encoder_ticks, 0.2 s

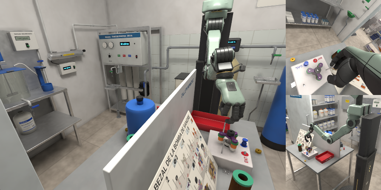R joints -8 40 81 9 -97 -18, 736 143 234, -16 -9 -98, 86 48 -18, 32, tips 19 31 148, 31 82 150, 8 82 150, -13 48 80. Torso joints 705. Base. Camera 1381 85 576, -80 -46 -38, -47 88 -5
1953,2508,2974,2152,946,1844,32,19,31,148,31,82,150,8,82,150,-13,48,80,705,0,0,2048

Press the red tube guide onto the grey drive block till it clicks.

1994,2570,2939,2176,878,1823,32,19,31,148,31,82,150,8,82,149,-13,48,80,705,0,0,2048
